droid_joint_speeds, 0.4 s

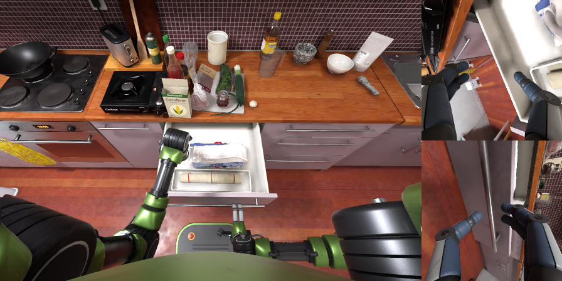R joints -91 -40 116 -19 -78 96, 233 -111 828, 85 -2 -52, 52 -1 85, 32, tips 0 -25 146, 12 24 147, -12 24 147. L joints -17 -3 111 -3 -105 65, 489 194 917, 46 51 -73, -46 -56 -69, 79, tips 0 49 146, 12 -48 147, -12 -48 147. Torso joints 693. Base. Head 0 60. Camera 98 -1 1682, 50 0 -87, 0 -100 0

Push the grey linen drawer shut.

[0.12, 0.01, -0.03, -0.01, 0.06, -0.11, 0.74, 0.000, 0.000, 0.000, 0.000, 0.000, 0.000, 0.000, 0.000, 0.000, 0.01, -0.36, 0.32, -0.20, 0.35, -0.59, 0.37, 0.000, 0.000, 0.000, 0.000, 0.000, 0.000, 0.000, 0.000, 0.000, 0.000, 0.000, 0.000, 0.000, 0.00, 0.00]
